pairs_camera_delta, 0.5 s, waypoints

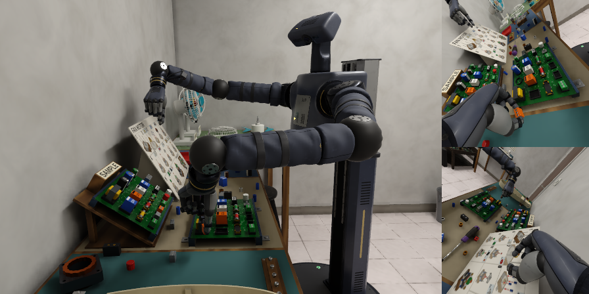R -231 -101 1148, 3 98 21, -2 21 -98, 8, tips 15 31 124, 15 63 126, 7 44 74, -10 40 66, -21 39 59. L -37 184 700, 3 98 21, 32 19 -93, 7, tips 15 -31 124, 15 -62 125, 7 -44 68, -9 -40 61, -21 -39 55. Base. Camera 401, -3 -98 -21

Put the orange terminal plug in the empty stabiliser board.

R: position x=+0 y=+0 z=+0 thumb thumb_x=+0 thumb_y=+0 thumb_z=+0 index index_x=+0 index_y=+0 index_z=+0 middle middle_x=+0 middle_y=+0 middle_z=+1 ring ring_x=+0 ring_y=+0 ring_z=+1 little little_x=+0 little_y=+0 little_z=+0 | L: position x=+82 y=-33 z=+86 rotation rx=+0.8 ry=+13.0 rz=+2.5 grip=-7 thumb thumb_x=+1 thumb_y=-8 thumb_z=-2 index index_x=+1 index_y=+7 index_z=-2 middle middle_x=+0 middle_y=+0 middle_z=-4 ring ring_x=-1 ring_y=-1 ring_z=-3 little little_x=+0 little_y=-1 little_z=-2 | base forward=+0 left=+0 turn_left=+0.0
